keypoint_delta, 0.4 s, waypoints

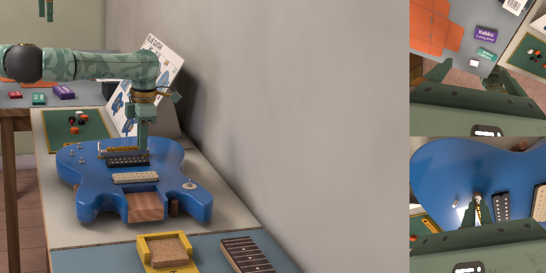R -130 541 1411, 1 100 0, 30 0 -95, 12. L -565 335 2123, 0 100 0, 47 0 -88, 110. Base. Camera 627, 2 34 94, 100 -7 0

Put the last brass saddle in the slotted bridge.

R500500500495500515504501486 L500500500 B500500500
